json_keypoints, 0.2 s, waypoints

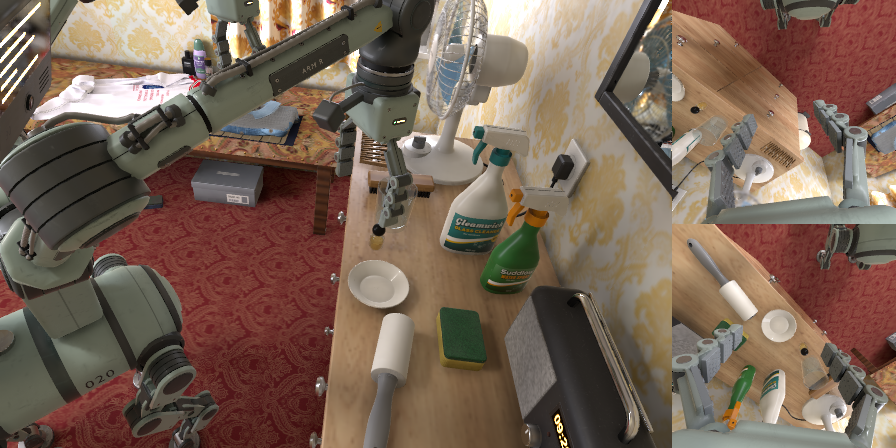R 448 -462 236, 0 0 -100, 20 98 0, 107. L 488 -80 245, 7 -8 -100, -18 98 -9, 81. Camera 89 -782 609, 52 53 -67, 77 -64 9
{"right": {"points": [448.2, -462.1, 356.0, 435.3, -524.5, 236.2, 461.2, -400.4, 235.8]}, "left": {"points": [480.0, -71.3, 364.6, 478.6, -30.7, 240.9, 497.1, -130.0, 249.6]}}

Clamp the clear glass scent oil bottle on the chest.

{"right": {"points": [462.8, -454.5, 351.0, 446.0, -494.8, 231.1, 479.6, -414.8, 230.9]}, "left": {"points": [480.5, -89.7, 334.8, 484.1, -75.8, 210.5, 508.2, -140.6, 223.9]}}
